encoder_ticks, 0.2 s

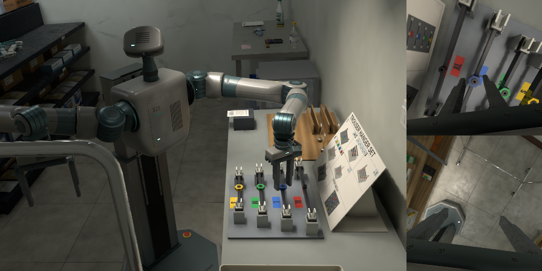R joints 61 124 -42 128 -63 98 -135, 221 -567 283, 0 0 -100, -54 -84 0, 128. L joints 85 30 -83 101 87 -95 48, 600 119 96, 0 0 -100, -38 -93 0, 44. Torso joints 690. Base. Camera 1255 -946 974, -62 63 -47, 74 67 -8
2744,3460,1567,3504,1326,3159,510,128,3017,2389,1104,3199,3035,963,2599,44,690,0,0,2048

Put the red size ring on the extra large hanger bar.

2744,3461,1568,3505,1327,3159,511,128,3040,2424,1122,3238,3067,939,2607,44,690,0,0,2048
